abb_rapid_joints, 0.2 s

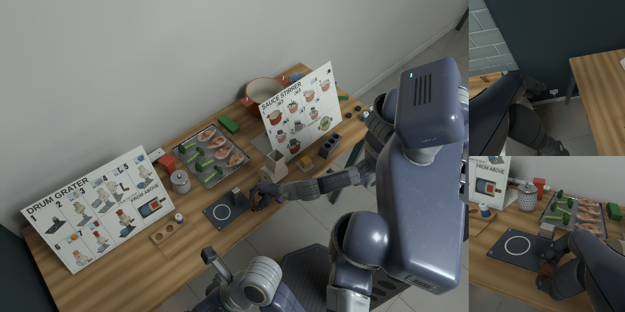R joints -49 -5 -2 110 -36 -69 88, 396 26 77, 28 41 -87, 90 -43 9, 14, tips 15 30 124, 24 56 125, 6 62 125, -10 43 56, -22 42 51. L joints 98 76 -54 121 67 -104 94, 368 437 341, 39 -30 -87, -26 -94 21, 96, tips 15 12 123, 21 -106 124, 4 -106 125, -13 -107 122, -28 -104 102. Torso joints 681. Base. Camera 208 564 1173, 26 -52 -81, -90 -43 -1
T_ROB_R: MoveAbsJ [-49.5,-5.0,-1.6,109.6,-36.3,-69.1,88.0], vmax, fine, tool0;
T_ROB_R: g_MoveTo 13.6;
T_ROB_R: Set_thumb [14.6,30.3,124.2];
T_ROB_R: Set_index [23.7,56.1,124.8];
T_ROB_R: Set_middle [5.8,61.7,124.8];
T_ROB_R: Set_ring [-10.1,42.7,55.6];
T_ROB_R: Set_little [-22.1,42.2,50.5];
T_ROB_L: MoveAbsJ [97.6,76.0,-54.3,120.6,66.7,-104.1,93.6], vmax, fine, tool0;
T_ROB_L: g_MoveTo 96.0;
T_ROB_L: Set_thumb [15.1,12.0,123.1];
T_ROB_L: Set_index [21.1,-105.7,124.2];
T_ROB_L: Set_middle [4.0,-106.2,125.3];
T_ROB_L: Set_ring [-12.5,-106.9,121.6];
T_ROB_L: Set_little [-28.1,-104.4,102.2];
Set_torso [681.2];
Set_base [0.0,0.0,0.0];

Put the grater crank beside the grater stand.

T_ROB_R: MoveAbsJ [-49.4,-3.7,-1.6,108.4,-36.0,-70.9,87.3], vmax, fine, tool0;
T_ROB_R: g_MoveTo 0.0;
T_ROB_R: Set_thumb [16.1,45.7,120.0];
T_ROB_R: Set_index [22.2,49.4,122.2];
T_ROB_R: Set_middle [5.6,53.5,121.8];
T_ROB_R: Set_ring [-10.6,42.2,56.1];
T_ROB_R: Set_little [-21.6,41.8,50.8];
